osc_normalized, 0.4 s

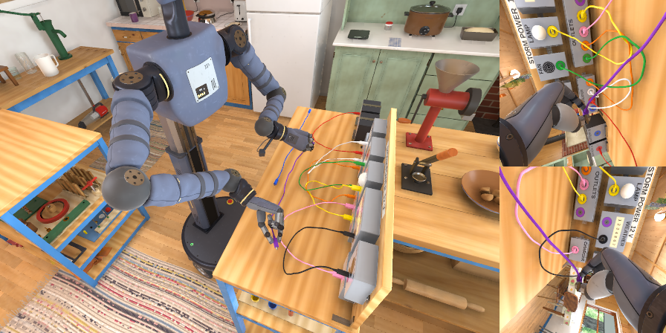R 545 -241 998, 57 -59 -57, 73 68 2, 1, tips 14 35 124, 16 58 126, 7 45 63, -10 43 56, -22 41 51. L 446 204 996, 21 79 -57, -97 25 -2, 0, tips 14 -37 124, 16 -59 126, 7 -45 63, -10 -43 56, -22 -42 51. Base. Camera 745 -577 1691, -45 56 -70, 82 57 -7

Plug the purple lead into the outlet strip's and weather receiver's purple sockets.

[0.125, -0.052, 0.087, -0.007, 0.004, 0.400, 1.00, -0.001, 0.020, -0.006, 0.002, -0.021, -0.006, 0.000, 0.000, 0.000, 0.000, 0.000, 0.000, 0.000, 0.000, 0.000, 0.213, -0.435, 0.079, 0.013, 0.005, -0.439, 0.99, 0.005, -0.027, -0.008, 0.001, 0.021, -0.013, 0.000, 0.000, 0.000, 0.000, 0.000, 0.000, 0.000, 0.000, 0.000, 0.000, 0.000, 0.000]
